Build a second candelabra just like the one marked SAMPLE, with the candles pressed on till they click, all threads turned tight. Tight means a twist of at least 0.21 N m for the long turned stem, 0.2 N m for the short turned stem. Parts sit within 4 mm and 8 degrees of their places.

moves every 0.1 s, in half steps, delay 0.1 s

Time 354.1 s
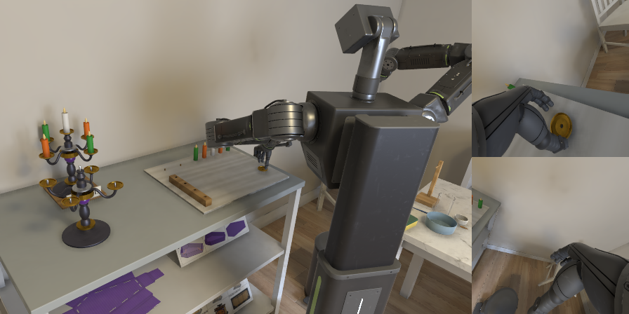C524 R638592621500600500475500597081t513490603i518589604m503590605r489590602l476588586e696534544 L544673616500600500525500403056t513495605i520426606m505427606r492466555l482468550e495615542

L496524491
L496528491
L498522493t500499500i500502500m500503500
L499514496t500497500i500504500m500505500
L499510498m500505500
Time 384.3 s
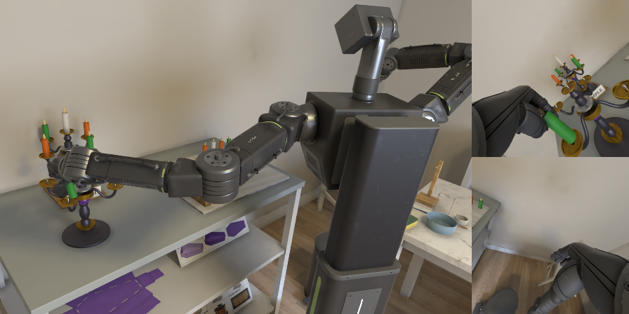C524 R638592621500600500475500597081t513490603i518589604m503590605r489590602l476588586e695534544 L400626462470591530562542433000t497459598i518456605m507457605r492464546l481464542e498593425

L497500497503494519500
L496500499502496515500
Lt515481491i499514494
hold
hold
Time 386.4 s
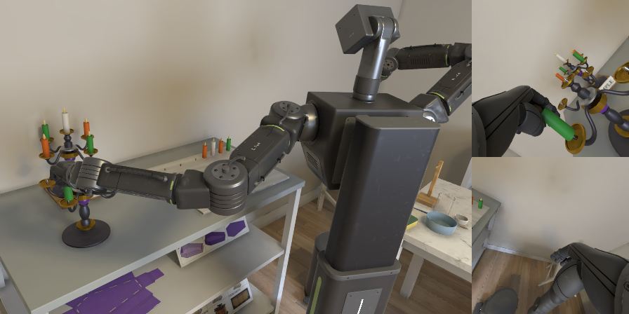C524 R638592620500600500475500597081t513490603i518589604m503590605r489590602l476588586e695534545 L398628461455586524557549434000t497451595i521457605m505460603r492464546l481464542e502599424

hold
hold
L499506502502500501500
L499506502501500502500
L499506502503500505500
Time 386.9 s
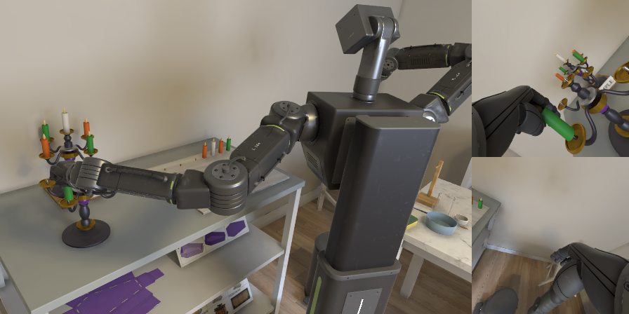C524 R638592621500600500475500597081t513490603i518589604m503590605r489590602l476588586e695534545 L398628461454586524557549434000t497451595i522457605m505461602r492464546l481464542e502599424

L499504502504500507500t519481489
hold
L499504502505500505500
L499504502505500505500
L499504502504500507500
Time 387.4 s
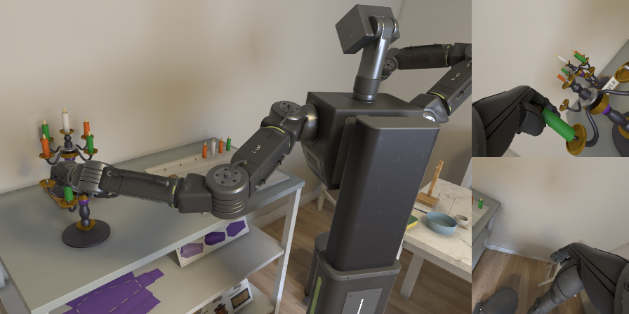C524 R638592620500600500475500597081t513490603i518589604m503590605r489590602l476588586e695534545 L398628461451583526555552435000t497451595i522457605m505461602r492464546l481464542e503601424

L499504502505500505500
hold
hold
hold
hold
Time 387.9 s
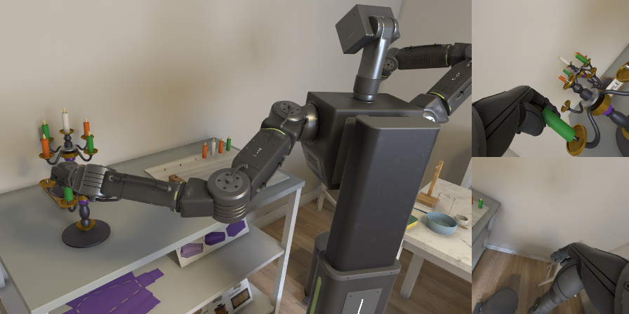C524 R638592620500600500475500597081t513490603i518589604m503590605r489590602l476588586e695534545 L398628461448581527554556437000t497451595i522457605m505461602r492464546l481464542e504604425

hold
L499502504
hold
L497500503
hold
L498500501
hold
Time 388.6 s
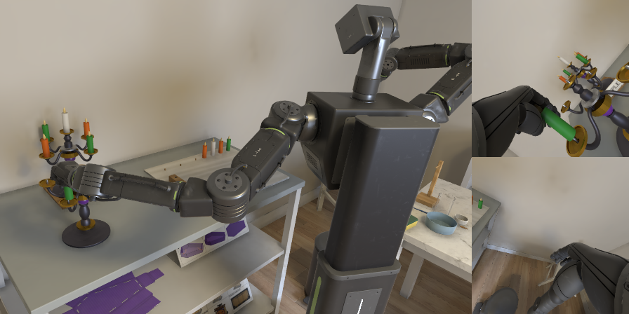C524 R638592621500600500475500597081t513490603i518589604m503590605r489590602l476588586e695534544 L398628462448581528554556437000t497451595i522457605m505462602r492464546l481464542e504604425

L499500502
hold
hold
L500500500
L499500498
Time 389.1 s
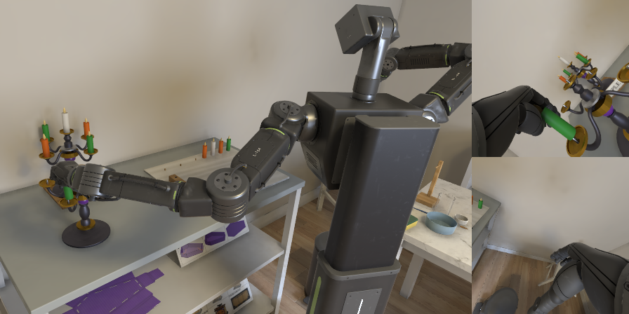C524 R638592621500600500475500597081t513490603i518589604m503590605r489590602l476588586e695534545 L397628462449581528554556437000t497451595i521457605m505462601r492464546l481464542e504604425

hold
L499498496
L499498496
L497498495m499510494
hold
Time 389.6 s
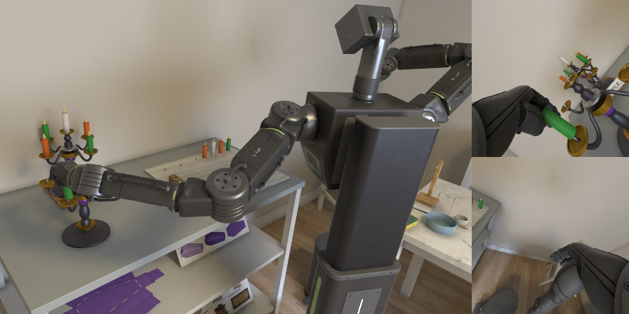C524 R638592621500600500475500597081t513490603i518589604m503590605r489590602l476588586e695534545 L397628461449581528554556437000t497451595i522457605m505462601r492464546l481464542e504604425

L499498496
hold
L501498498
hold
hold
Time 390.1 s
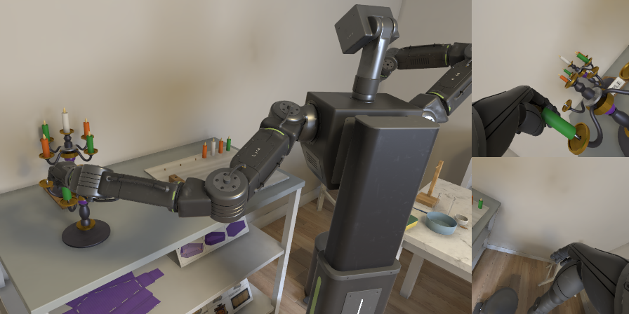C524 R638592621500600500475500597081t513490603i518589604m503590605r489590602l476588586e695534545 L397628461449581528554556437000t497452595i522457605m505463602r492464546l481464542e503604425

hold
hold
hold
hold
hold
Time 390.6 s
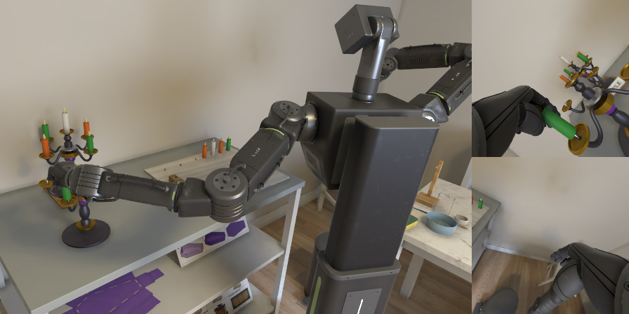C524 R638592621500600500475500597081t513490603i518589604m503590605r489590602l476588586e695534545 L396628461449581528554556437000t497452595i522457605m505463602r492464546l481464542e503604426

hold
hold
hold
L504498499
hold
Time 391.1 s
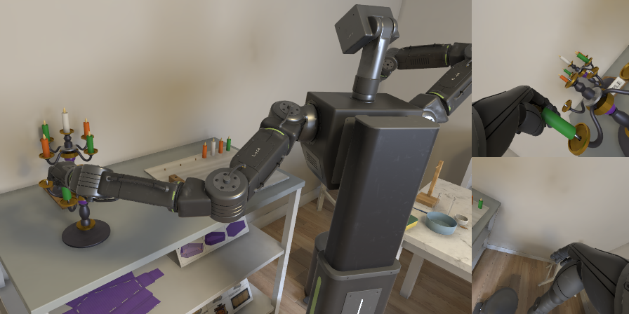C524 R638592621500600500475500597081t513490603i518589604m503590605r489590602l476588586e695534545 L397628461449581528554556437000t497452595i522457605m505463602r492464546l481464542e503604426

L507498498
hold
L504500499
hold
L502502499
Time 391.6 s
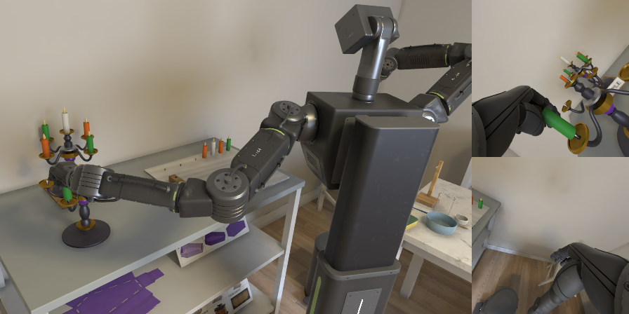C524 R638592621500600500475500597081t513490603i518589604m503590605r489590602l476588586e695534545 L397628461449581528554556437000t497452595i522457605m505463601r492464546l481464542e504604425

L502504499
hold
L502504499
hold
hold
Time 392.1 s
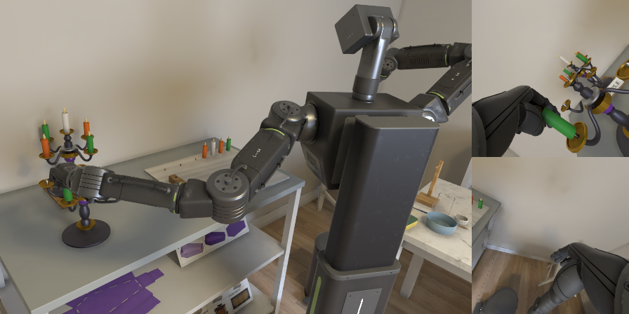C524 R638592621500600500475500597081t513490603i518589604m503590605r489590602l476588586e695534545 L397629461449581528554556437000t497452595i522457605m505463601r492464546l481464542e504605425

hold
hold
L502502501498500501500
L502504501496500501500
L502504501495500503500
L504506501493500502500
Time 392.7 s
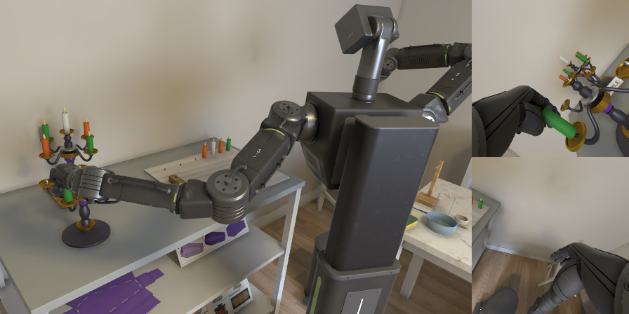C524 R638592621500600500475500597081t513490603i518589604m503590605r489590602l476588586e695534545 L397629461448581527554555436000t497452595i522457605m505463601r492464546l481464542e504605425

L504506501493498502500
L504506501493498502500
L504506501
L504504501496500501500
L502502501498500501500
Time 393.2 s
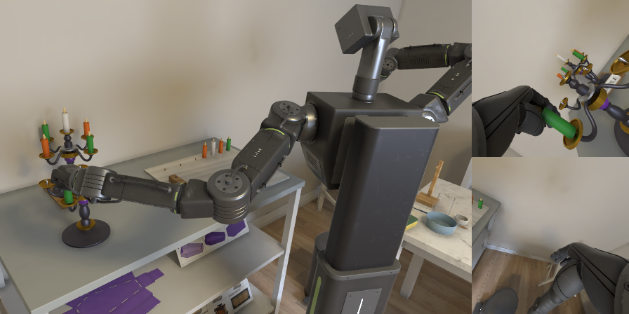C524 R638592621500600500475500597081t513490603i518589604m503590605r489590602l476588586e695534545 L398631461447581523553554435000t497452595i522457605m505463601r492464546l481464542e505605425

hold
hold
hold
Lt510490496i496511496m500505497
Lt500501500i500501500m500501500
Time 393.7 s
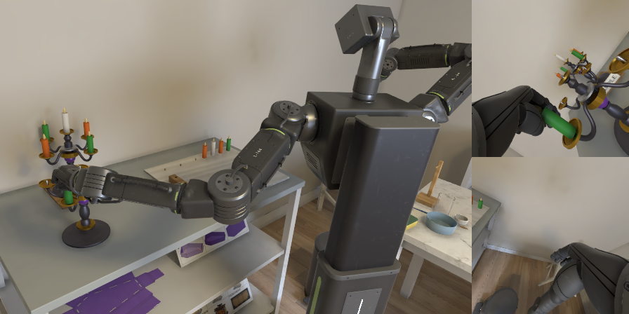C524 R638592621500600500475500597081t513490603i518589604m503590605r489590602l476588586e695534545 L398631461446581523553553434000t497451595i522457605m505463601r492464546l481464542e505605425

Li500498500m500499500
Lt502501500i500497500m501498500
Lt502502501i500497500m500497500
Lt503504502i500496500m500496501
Lt507515506i500490499m500488502r500500503l501502502
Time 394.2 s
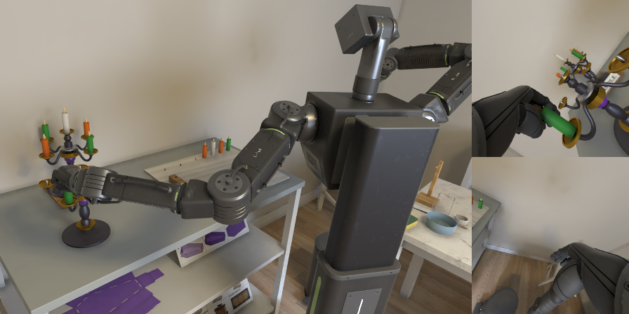C524 R638592621500600500475500597081t513490603i518589604m503590605r489590602l476588586e695534545 L398631461446581523553553434000t495453595i522455606m505461601r492464546l481464542e505605425

Lt507523507i499486500m501482503r500501503l501502505
Lt510526508i500485500m501479503r500502506l501503504
Lt511519505i498490501r500501503l500501504
Lt509511503i498495500r500502503l500500503
Lt506505501m500497500r500501503
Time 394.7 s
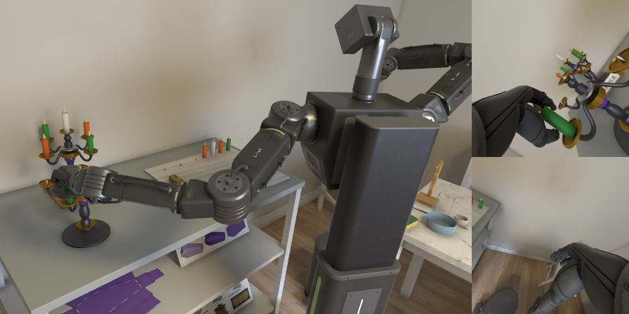C524 R638592621500600500475500597081t513490603i518589604m503590605r489590602l476588586e695534545 L398631461446581523553553434029t506480604i522438606m505439605r492466552l482467547e505605425

Lt504502500
Lt503501500l500500501
Lt503501500r500500501
Lr500499501
L502498501499500496500
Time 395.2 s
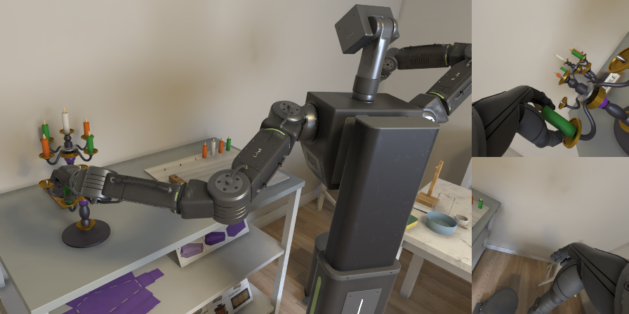C524 R638592621500600500475500597081t513490603i518589604m503590605r489590602l476588586e695534545 L398631461446581523553553434037t512485605i520436605m505436605r492467555l482467550e505605425

L502494501495500488500
L502490501489502478500
L501486502486504469500
L501484502481506462500t499500500
L503482503480506457500
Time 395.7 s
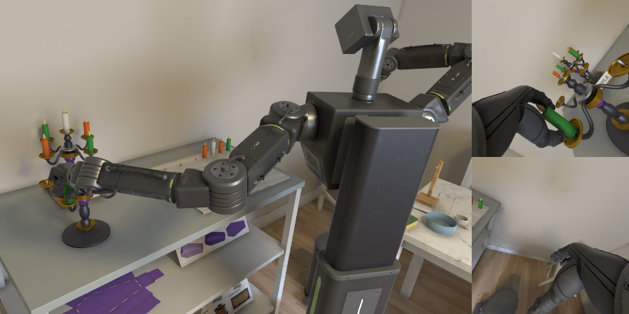C524 R638592621500600500475500597081t513490603i518589604m503590605r489590602l476588586e695534545 L398630461457588519558543431037t514486605i520436605m505436605r492466555l482467550e502598424

L503482503479506455500t499495500i500502500m500502500
Re500500500 L503482503478506453500t501483497i499508499m500507498r500500498l501500499e443414534
L501482502477506454500t500496500i500504500m500504500r499500500l500500501
L501478502479506457500t500490498i500506499m500506499r500500499l501500500
L501474502483504464500t499503501i501501500m500500501r500500501l500500501
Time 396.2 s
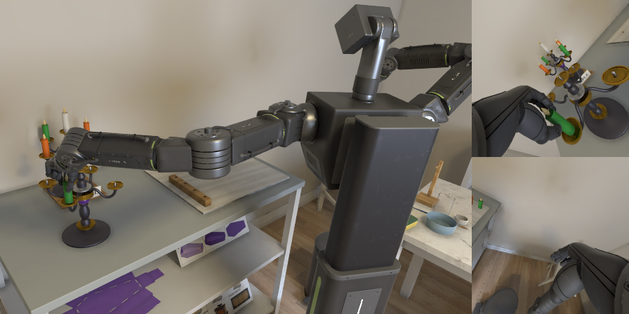C524 R638592621500600500475500597081t513490603i518589604m503590605r489590602l476588586e695534545 L399627461486599506563514424023t513476604i519441605m505441604r492466555l482467550e492581429

L504470501490502477500t500496499i500503500m500502500
L504468501493502486500t501485495i499508498m500507498r500500498l500500498
L504472499t500499501i500503501m500504501r500500501l500501500
L504476499t500506501i500499500m500503501r500500501
Lt501496499i499503499m500501500r500500501l500500501
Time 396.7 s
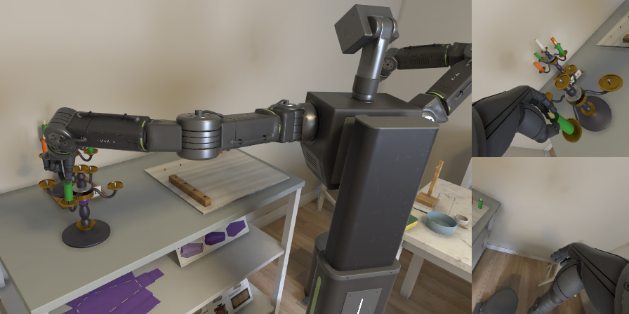C524 R638592621500600500475500597081t513490603i518589604m503590605r489590602l476588586e695534545 L400622461500600500563500422015t512473604i520444606m505446605r492466555l482467549e486574435

L502492499t503479492i498511496m499508496r500500498l500499499
Lt505464482i498519493m499516491l501500498
Lt499507502i501497501m500499501r500500501l500500501
Lt498508504i500496502m500497502r500500501l500500501
Ll500499500
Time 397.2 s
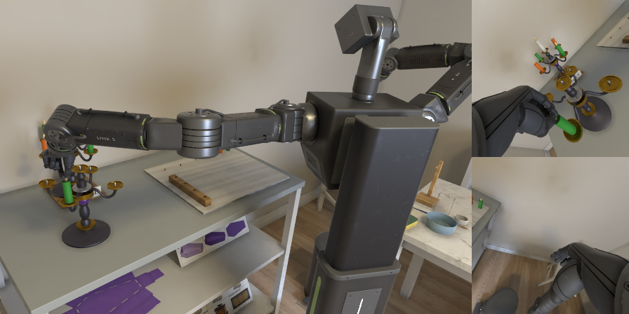C524 R638592621500600500475500597081t513490603i518589604m503590605r489590602l476588586e695534545 L400621461500600500563500422000t514460600i520451604m505455601r492466555l482467549e486574435

Lt500500501i500501500m500499501r500500498
Lt500496499i500503500l500500498
Lt500494498i500504499m500501500r500500498
Lt500494498i499504499m500501500
Lt500498499i500501499m500499501
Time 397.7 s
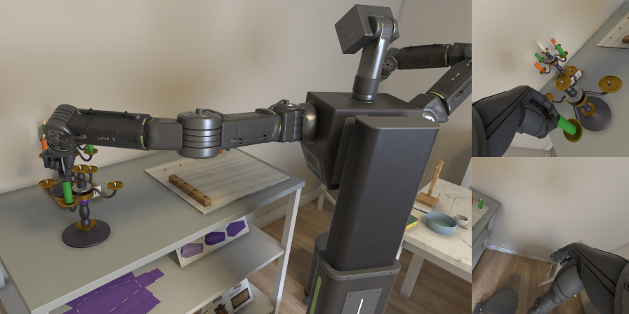C524 R638592621500600500475500597081t513490603i518589604m503590605r489590602l476588586e695534545 L400621461500600500563500422000t513463602i520451604m505455602r492466553l482467548e486574435

Lt500508502i500494501m501492503r500500501l500500501
Lt499519503i501488501m501485503r500500502
Lt499521503i501487502m501484503
Li500488501m501484502r500500502l500500501
Li499492500m500489501
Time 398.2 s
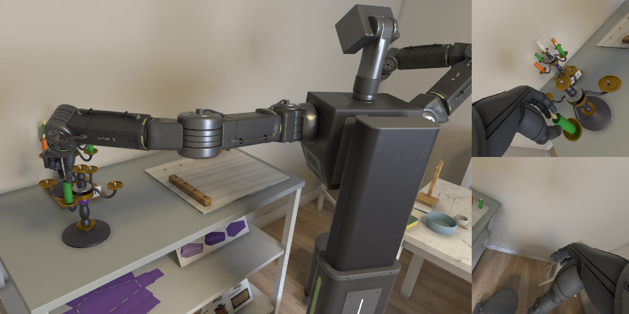C524 R638592620500600500475500597081t513490603i518589604m503590605r489590602l476588586e695534545 L400621461500600500563500422026t512480604i520440605m505441605r492466554l482467549e486574435

Li499498500m500497500
Li500501500m500501500l501500501
hold
L502502499m500502500
Lt500494500i500505500m500505500
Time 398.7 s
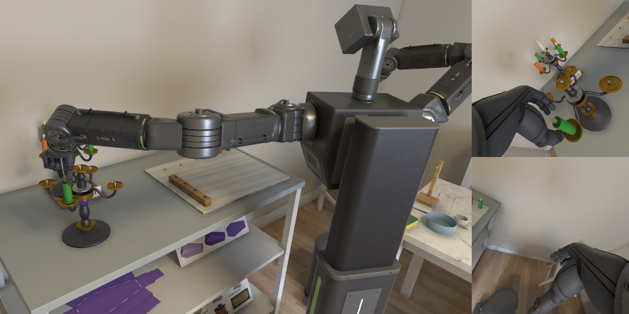C524 R638592621500600500475500597081t513490603i518589604m503590605r489590602l476588586e695534545 L400621461500600500563500422035t512484605i520437605m506437605r492466556l482467550e486574435

Li500505500m500505500
Li500505500m500505500
Lt500495500i500505500m500505500
Lt500495500i500505500m500505500
Li500505500m500505500
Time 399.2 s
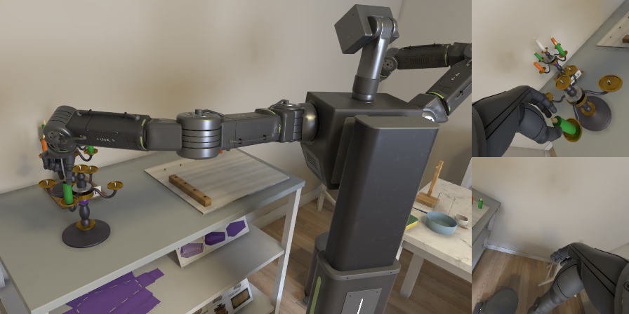C524 R638592621500600500475500597081t513490603i518589604m503590605r489590602l476588586e695534545 L400621461500600500563500422021t512477605i520444605m506444605r492466556l483467550e486574435

Lt500495500i500506500m500505500
Lt500495500i500506500m500505500
Lt500495500i500506500m500505500
Lt500495500i500506500m500505500
Lt500495500i500506500m500506500
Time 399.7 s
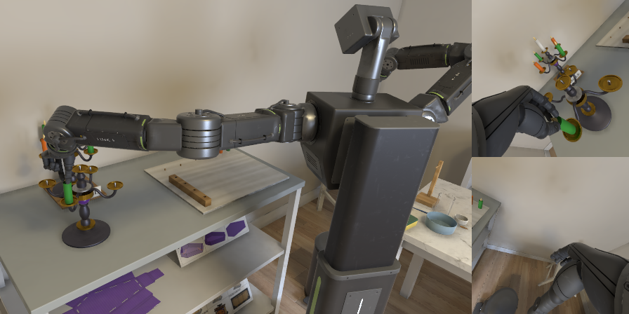C524 R638592621500600500475500597081t513490603i518589604m503590605r489590602l476588586e695534545 L400621461500600500563500422006t513470605i520453606m506452605r492466556l483467550e486574435

Lt500495500m500506500
Lt500496499i499503499m500502499
Lt501491497i499504498m499502498r500500498l500500498
Lt501489496m499503497
Lt501489496i499505498m499506497r500500497l500500498
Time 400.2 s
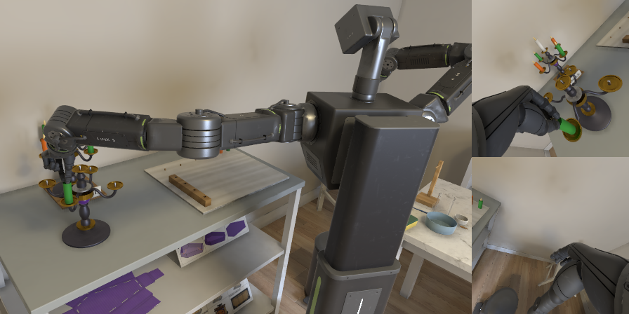C524 R638592621500600500475500597081t513490603i518589604m503590605r489590602l476588586e695534545 L400621461500600500563500422000t512468605i520456606m505454606r492466555l482467549e486574435

Li498506498l500500498
Lr500500498
Lt501491497r500500498l500500498
hold
Lr500500498l500499498
hold
Lr500500498l500499498
hold
